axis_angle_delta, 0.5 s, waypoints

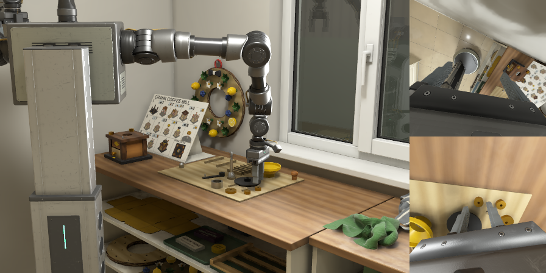R 146 -665 54, 0 0 -100, -88 48 0, 39. L 409 307 564, -1 0 -100, 79 -61 -1, 110. Base. Camera -1752 -443 666, 97 -1 -23, -1 -100 -1

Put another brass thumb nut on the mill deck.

right position: -0.1 0.1 -3.1; rotation: 0.19 -0.05 -0.98 0.7
left position: 0.0 0.0 0.0
base: 0.0 0.0 0.0
